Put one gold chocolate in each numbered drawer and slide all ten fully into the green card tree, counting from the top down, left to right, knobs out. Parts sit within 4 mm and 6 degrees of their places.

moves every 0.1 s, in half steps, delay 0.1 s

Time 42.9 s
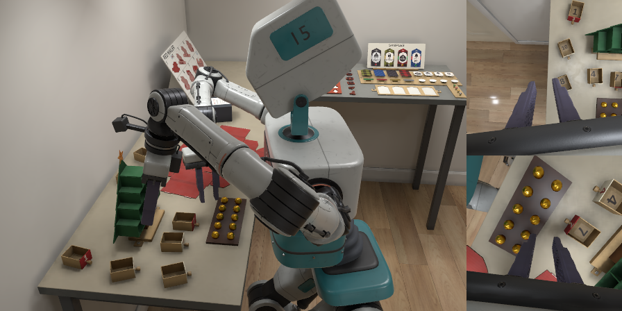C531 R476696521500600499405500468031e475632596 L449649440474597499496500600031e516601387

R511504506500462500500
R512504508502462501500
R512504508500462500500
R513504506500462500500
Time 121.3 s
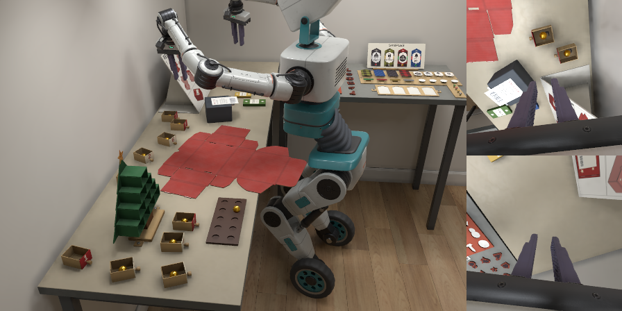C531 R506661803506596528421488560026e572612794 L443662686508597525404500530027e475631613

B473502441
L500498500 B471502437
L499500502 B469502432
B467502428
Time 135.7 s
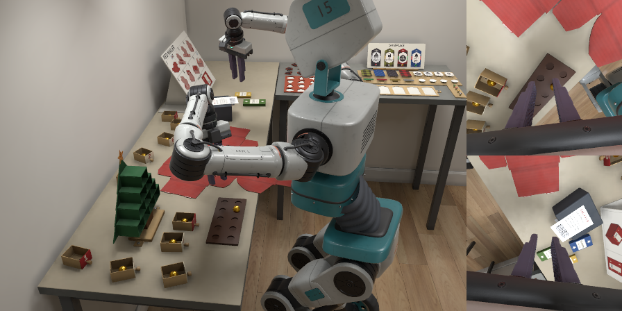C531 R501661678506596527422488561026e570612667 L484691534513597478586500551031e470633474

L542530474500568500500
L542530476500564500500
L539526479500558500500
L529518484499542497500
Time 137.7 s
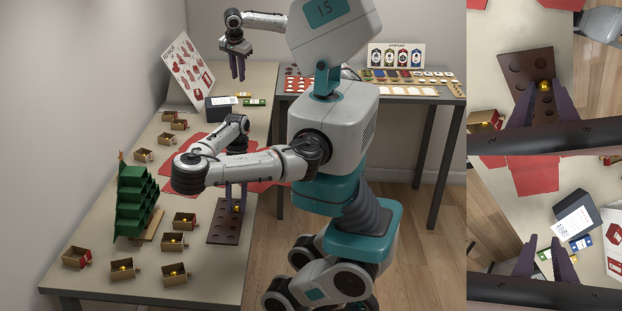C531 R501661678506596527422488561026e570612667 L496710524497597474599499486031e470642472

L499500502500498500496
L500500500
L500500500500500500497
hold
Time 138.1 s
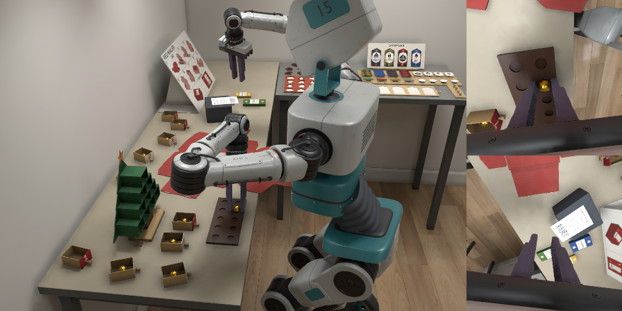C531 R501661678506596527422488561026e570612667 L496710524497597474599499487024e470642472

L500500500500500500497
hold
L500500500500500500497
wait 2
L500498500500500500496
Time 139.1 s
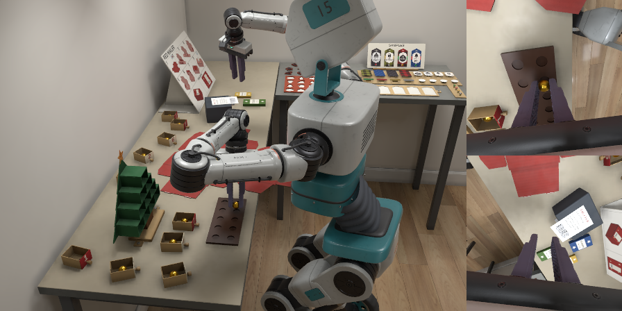C531 R501661678506596527422488561026e570612667 L496705525497597474599500486020e470640472

L454426493499502502500e522452474
L442416489501504503500e532436467
L437412487501504503500e536438468
L434414484499504504500e536440476
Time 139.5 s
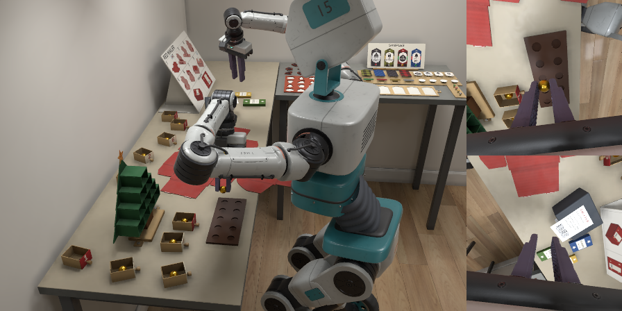C531 R501661678506596527422488561026e570612667 L485688523496597475599500484021e474631467

L431418481499504504500e534448480
L429422474501504504500e536454481
L425430466501506504500e530470479
L421438459e521484482
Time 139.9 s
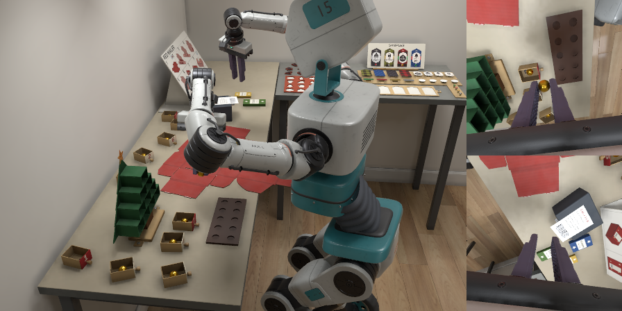C531 R501661678506596527422488561026e570612667 L470671518493597476598502481021e482620461

L417450451499504504500e521488482
L415460444498504506500e523486480
L414470435500506506500e519494481
L416478431e513504481
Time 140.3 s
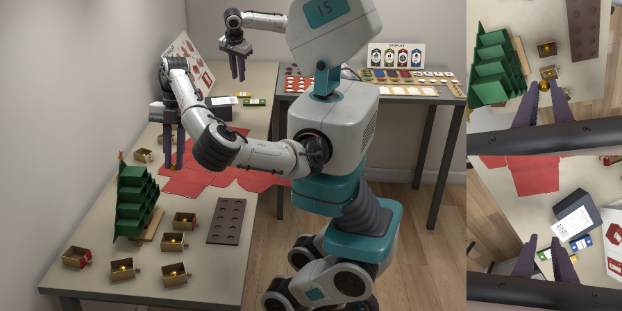C531 R501661678506596527422488561026e570612667 L452660507491597477597504478021e487617457

L414490431498504506500e504512487
L411500432498504506500e499516489
L409514438498506506500e493518496
L410528442498506506500e490518499
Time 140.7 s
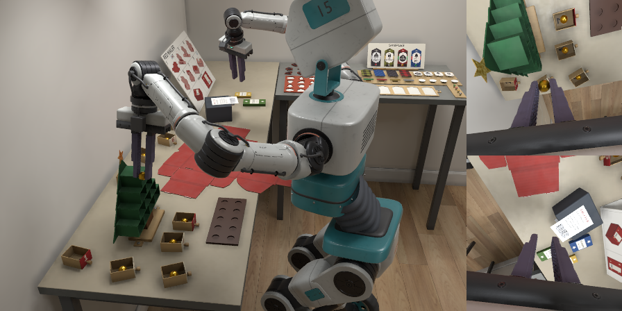C531 R501661678506596527422488561026e570612667 L433658492488597478597506475021e489619454

L411546451498504506500e484522503
L414560462501504504500e482520509
L419574472501504504500
L422582480500506506500
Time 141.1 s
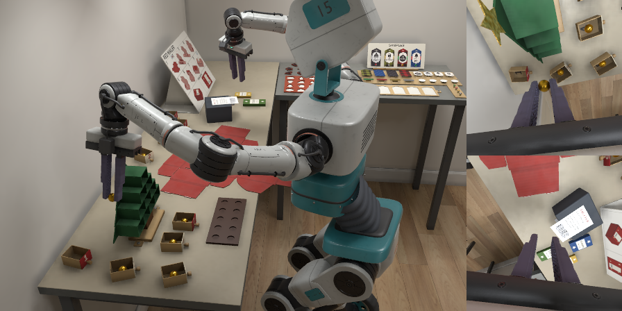C531 R501661678506596528422488561026e570612667 L415668482486597479596508472021e486622455

L427586486
L430588489499504504500
L431588491501504504500
L436582491500504506500e469546523
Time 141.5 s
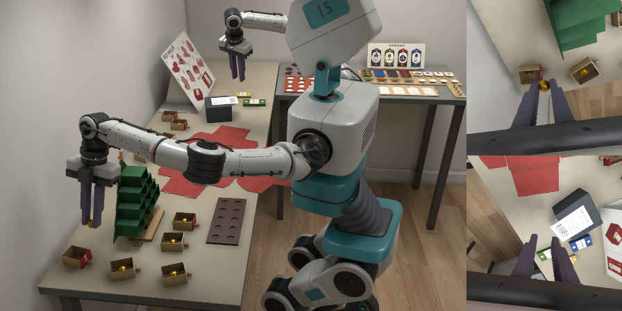C531 R501661678506596528422488561026e570612667 L400686478483596479595510469021e480628460

L451564494501504504500
L469544498
L485522501499502502500
hold
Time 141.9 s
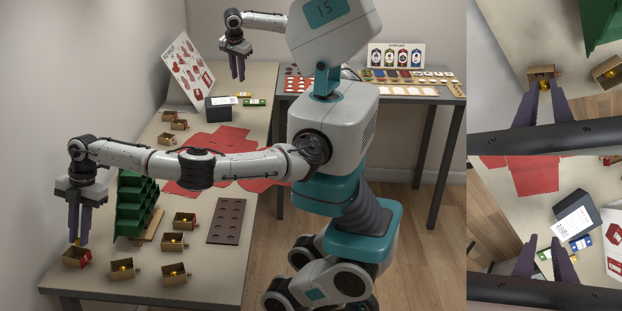C531 R501661678506596528421488561026e570612667 L390698476481596480594512467021e474635465

hold
hold
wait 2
L496512499
L492524497
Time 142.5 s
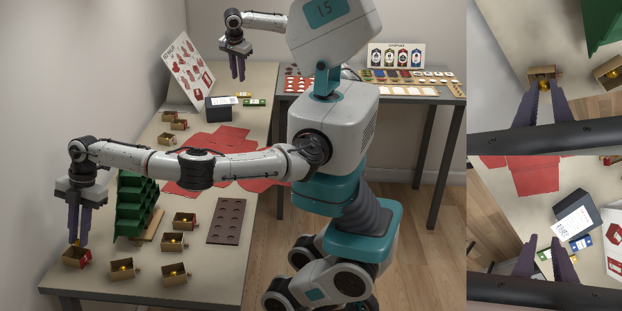C531 R501661678506596527422488561026e570612667 L390698476480596479594512467021e474635465

L489538494
L490546492
L492542493
L494528494
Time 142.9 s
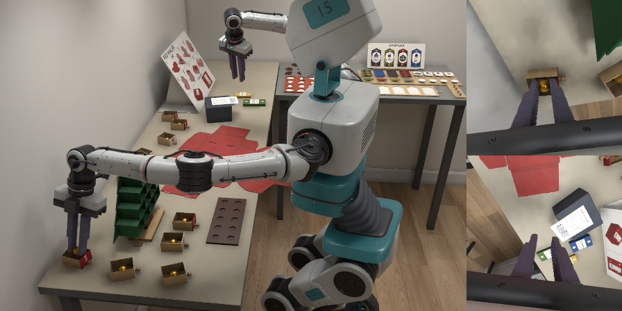C531 R501661678506596527422488561026e570612667 L388706475481596479594512467021e473639466

L497514497
L498506499502500501510
L500502500502500501505
L501500498500500500500
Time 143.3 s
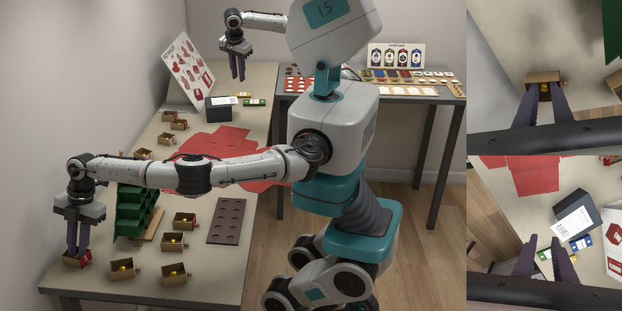C531 R501661678506596527422488561026e570612667 L387710475480596480594512467021e472640466

hold
L500498500
L503484503
L506470506
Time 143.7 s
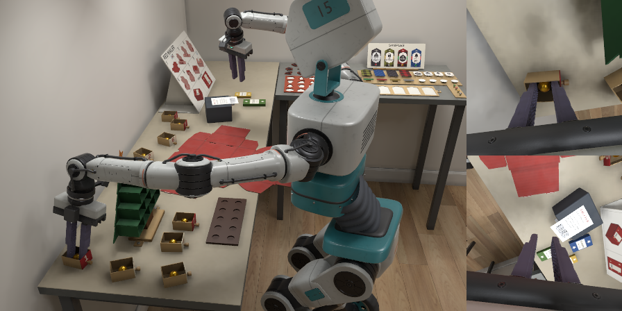C531 R501661678506596527422488561026e570612667 L387710474480596480594512467026e473640466

L510462508502494501500
L511462506506488502500
L511470504510478501500
L511478499514470503500e508490490
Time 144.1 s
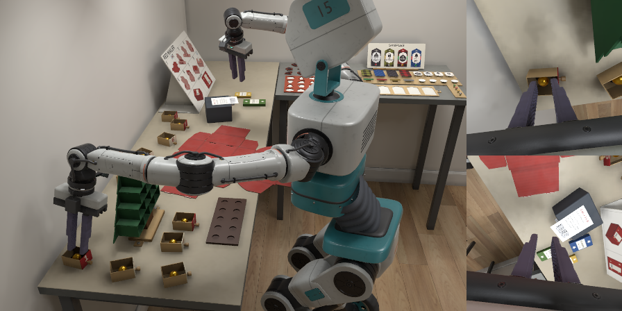C531 R501661678506596527422488561026e570612667 L389702476480596481595514471026e474638465

L511486498514466503500e508490490
L509490497516466503500
L509494497516466503500
L508494496515466505500
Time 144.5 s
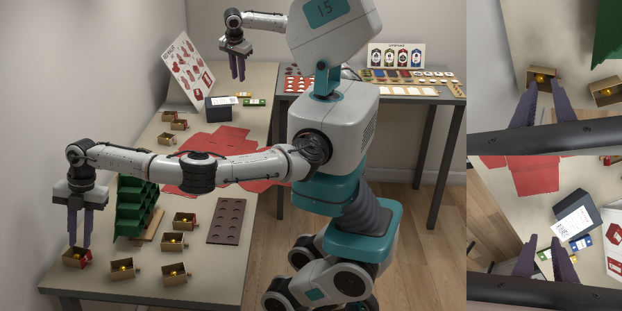C531 R501661678506596527422488561026e570612667 L392699476482597487598518496026e476636462

L508494496513466504500
L508494496514468503530
L508496496516468503500
L506496496516466503500
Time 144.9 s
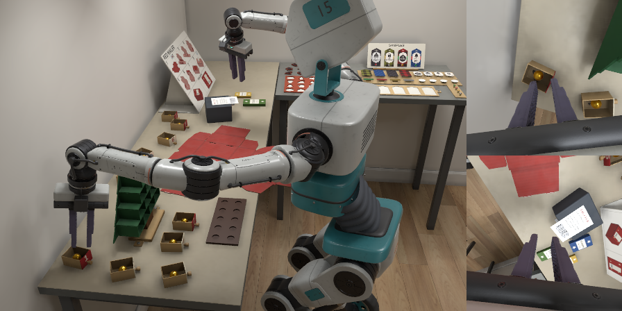C531 R501661678506596527422488561026e570612667 L393698475481598493595520523026e478637458

L506496496516466503500
L505496497516466503500
L506496496516466503500
L506496496515466505500
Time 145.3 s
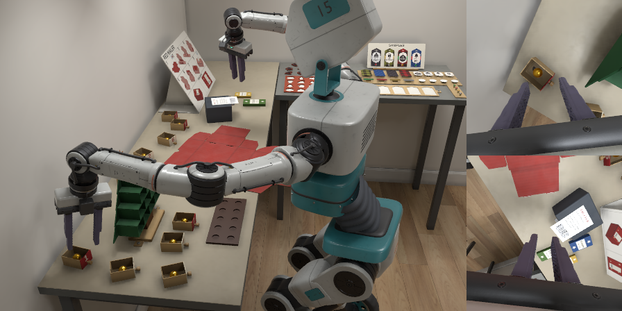C531 R501661678506596527422488561026e570612667 L395697474479598500585518549056e481639454

L506498496513468504500e518502479
L506498496514468503500
L506498496516466503500
L506498496516466503500
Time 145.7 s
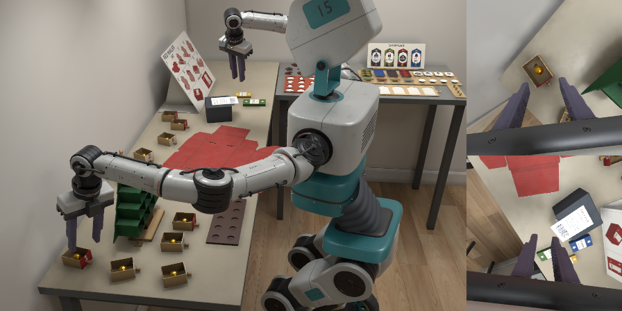C531 R501661678506596527422488561026e570612667 L396696473476597505569514571056e484640449

L504498495516466503500
L504500495516468503500
L504504495514468503500
L501508496514470503500
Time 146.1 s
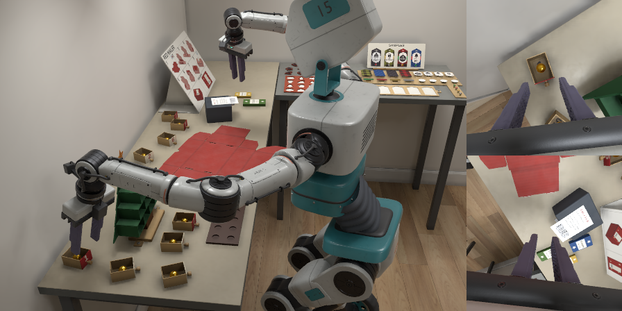C531 R501661678506596527422488561026e570612667 L397696472471595510548506587056e488642445

L499514497509480503500
L496518499504490501500
L496512501
hold
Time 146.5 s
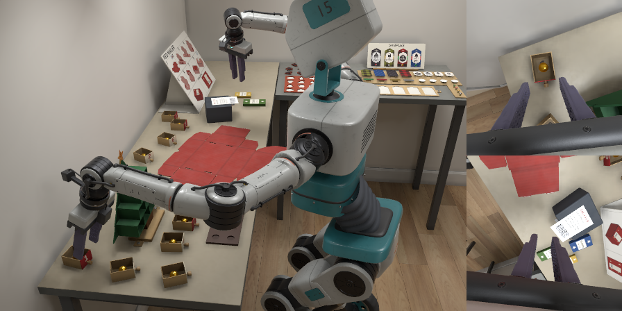C531 R501661678506596527422488561026e570612667 L397698471468594511534500594056e490645443

L500500500500500500500
hold
L500502500
L499512502
L497524503
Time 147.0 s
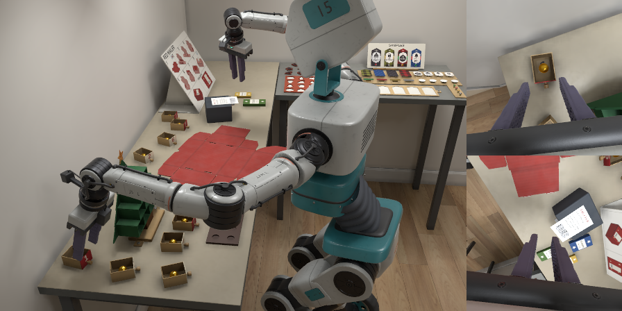C531 R501661678506596527422488561026e570612667 L396699471468594511533500594056e490645443

L490538505
L485546508500498500497
L485542506
L491528503
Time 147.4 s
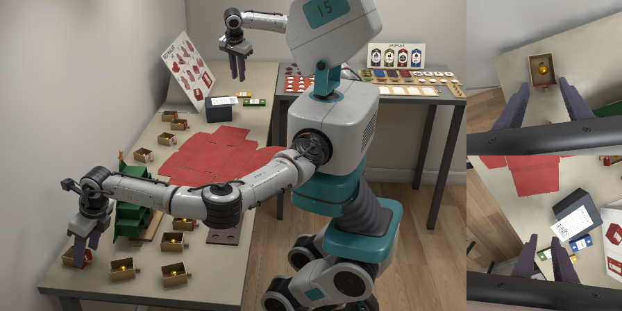C531 R501661678506596528422488561026e570612667 L395707473468594511533500595056e488645444

L495514503502500501497
L497506501
L500502500500500500497
L500500500
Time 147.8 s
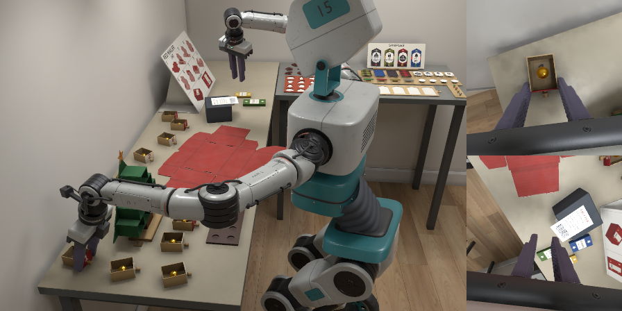C531 R501661678506596528422488561026e570612667 L393711473468594512532499595050e487646445

L500500500499500502497
hold
L500500500
L500498500
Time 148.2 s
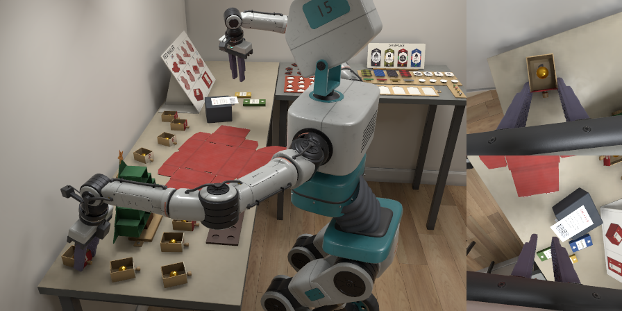C531 R501661678506596527422488561026e570612667 L393711473467594511532500595046e488646445

L500490500e499490502
L503478497
L514468484
L530462468
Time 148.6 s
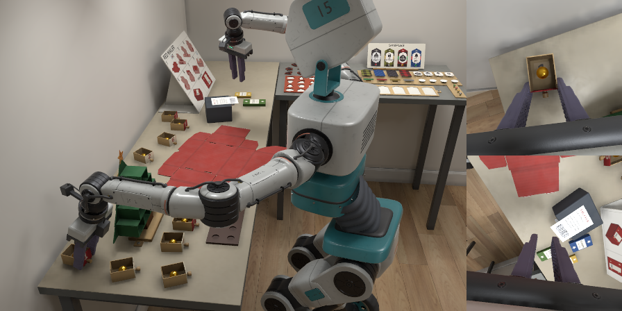C531 R501661678506596527422488561026e570613667 L393708473467594511532500595046e488645445

L549454455501498503500
L565446452
L579444466501496503500
L589442488501496503500
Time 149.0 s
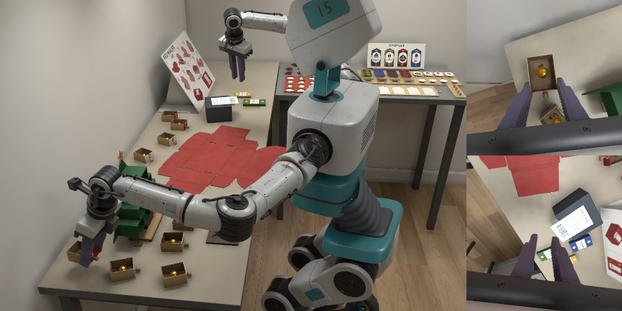C531 R501661678506596527422488561026e570613667 L403699464465593511531500595046e498650436

L594444509501496503500
L596446522501496503500
L593448531
L592450540502498501500
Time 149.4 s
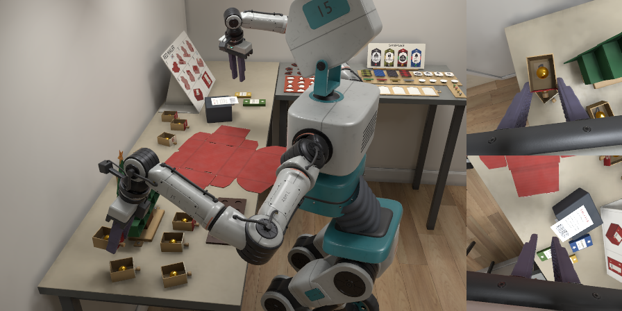C531 R501661678506596527422488561026e570613667 L423686465462592511528500596046e510659430

L588454551501498503500e511520498
L583458560501498503500
L572464575502496501500
L558472591502496501500
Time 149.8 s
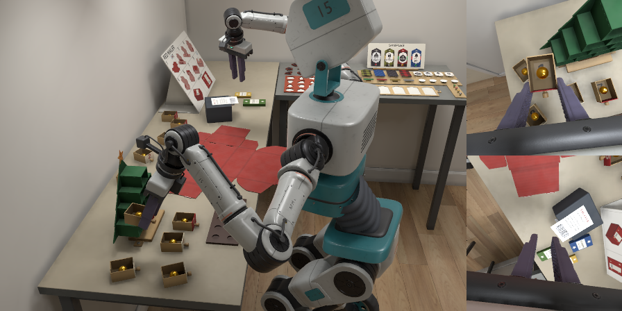C531 R501661678506596527422488561026e570613667 L442676475458590511526501597046e513663429

L537484603502498501500
L519494608502498501500
L505500597
L495502578502500501500
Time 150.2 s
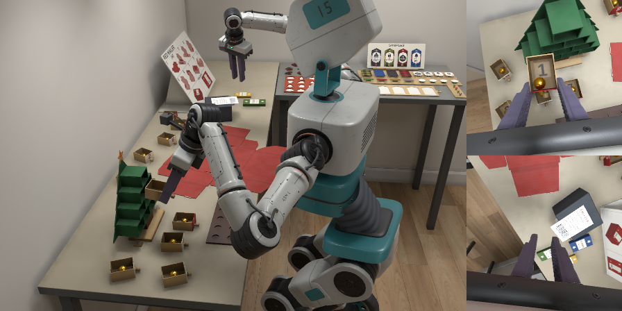C531 R501661678506596528422488561026e570613667 L451672495456589510523501597046e505654432

L487502551
L483502524
L489500509
hold
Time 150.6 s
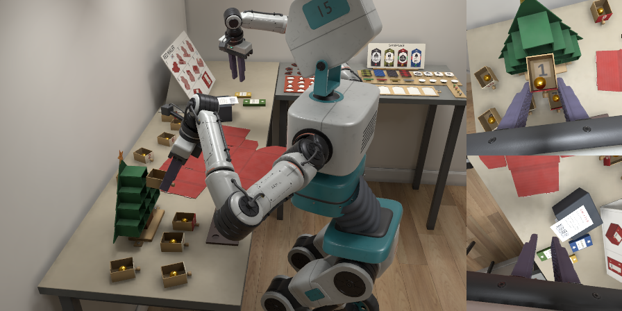C531 R501661678506596528421488561026e570613667 L448672507456589510522500597046e498647436

hold
L500500500
hold
L504500499
L511500498
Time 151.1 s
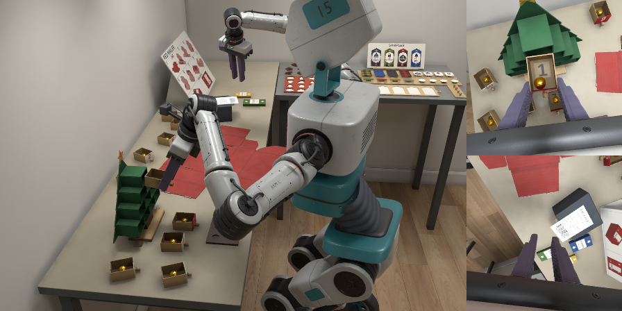C531 R501661678506596527422488561026e570613667 L448672507456589510523500597046e498646437

L513498494
L510496489
L508492477
L505488466
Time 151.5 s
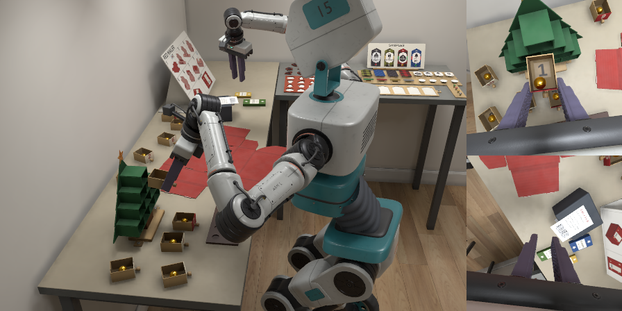C531 R501661678506596527422488561026e570613667 L450671505456589510523500597046e499647436

L503482453499502497500
L500480445
L491482440499502497500
L481486439499502497500
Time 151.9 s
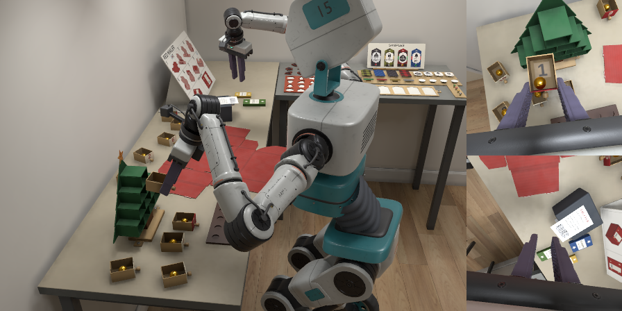C531 R501661678506596527422488561026e570613667 L451668495457590511524500597046e504652433

L465494442499502497500
L450502443499502497500
L434512446497502497500
L421520448497502497500
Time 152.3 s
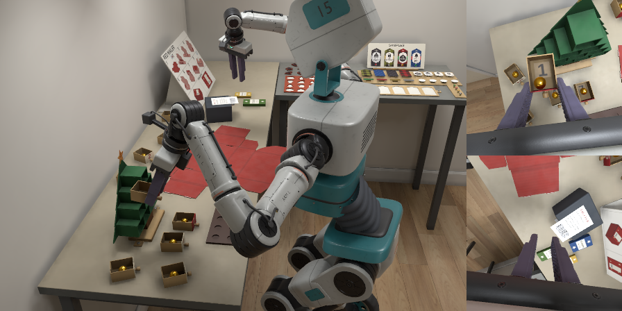C531 R501661678506596527422488561026e570613667 L442667482460591511526499597046e507655431

L410528455499502497500
L406534460499502497500
L406542466499502497500
L407548475498502499500
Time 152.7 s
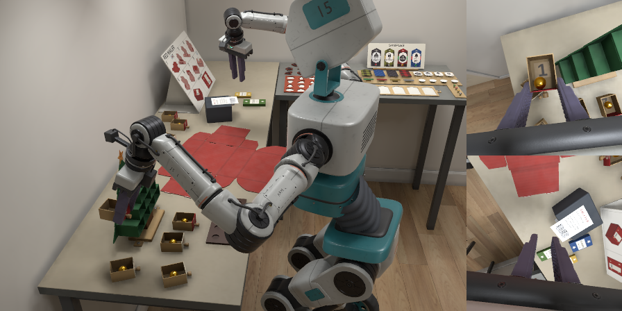C531 R501661678506596528422488561026e570613667 L423673472463592512528499596046e504652433

L412558485498502499500
Re499500502 L418566493498502499500e466474525
L429572504498502499500
L440568509498502499500
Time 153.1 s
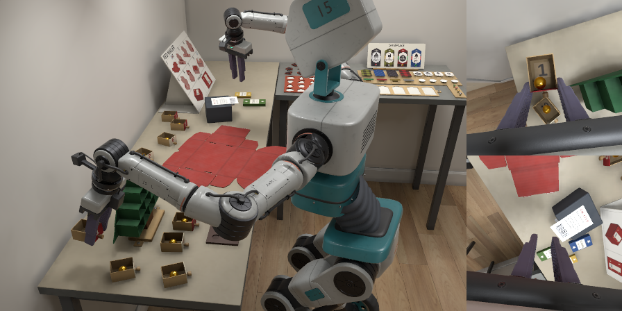C531 R501661678506596528422488561026e570613668 L404686469466593511530499595046e496647437

L453566514498502499500
L463556515498502499500
L474546514
L481536513
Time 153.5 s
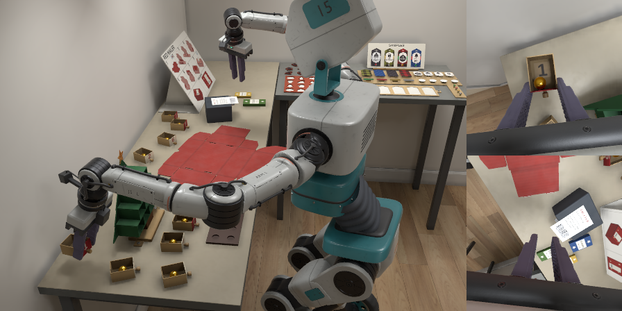C531 R501661678506596528422488561026e570613668 L395700471468594511532500595046e489645443

L489524509
L494512506500502500500
L497504503
L499502502
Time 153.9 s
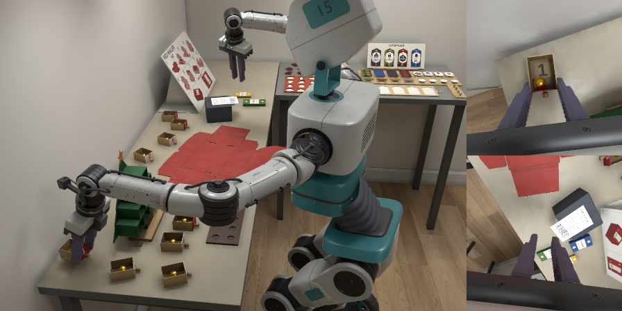C531 R501661678506596527422488561026e570613668 L393704473468594511533500595046e487645445

hold
hold
L500512500
L500524500
L502528501502500501500
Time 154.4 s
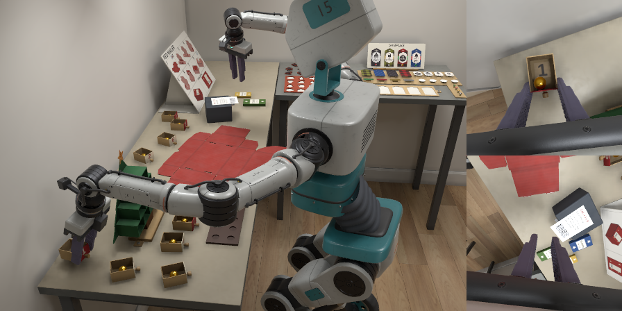C531 R501661678506596527422488561026e570613668 L393706473468594511533500595046e487645446

L502524501
L500514500
L499506502500500500510
hold
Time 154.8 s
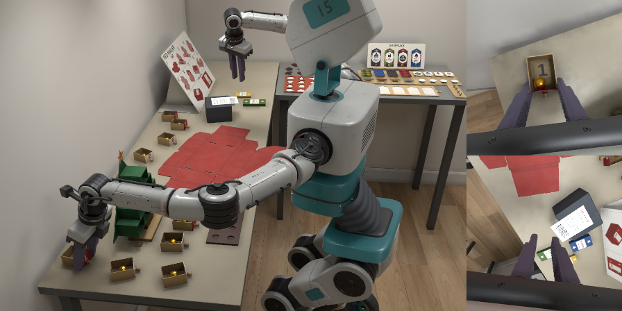C531 R501661678506596527422488561026e570613668 L393711473468594512532499595046e487646445

hold
L500500500
hold
hold
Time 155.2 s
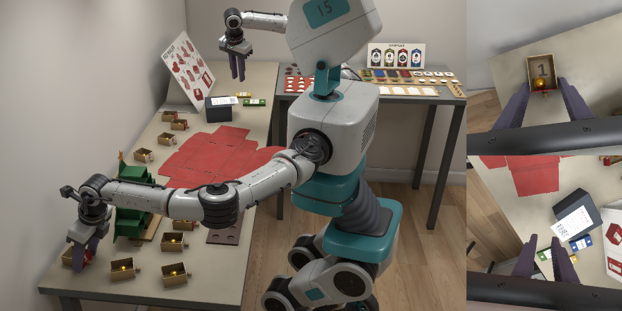C531 R501661678506596527422488561026e570613668 L393711473468594512532500595056e487646445

hold
L503494499
L506486496
L508474496
L509468497
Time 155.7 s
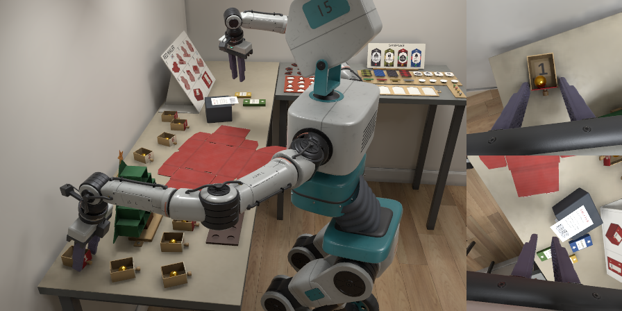C531 R501661678506596527422488561026e570613668 L394709473468594512532500595056e488646444

L509472497
L507482498
L504490499
hold
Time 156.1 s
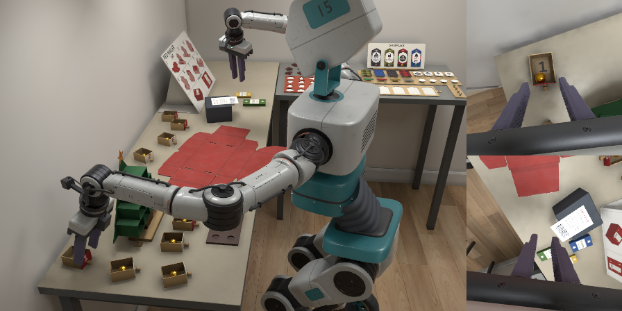C531 R501661678506596527422488561026e570613668 L395703472468594512532500595056e489646443

hold
hold
L493498502497500495500
L489492502497500491500
L481482506495500484500e454468554
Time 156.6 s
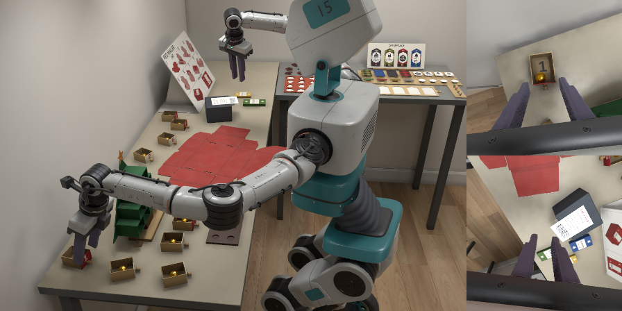C531 R501661678506596528422488561026e570613668 L395703472469594511532500595056e488645444

L475476506492502480500
L476476509492502485500
L485486506496500488500
L493494502
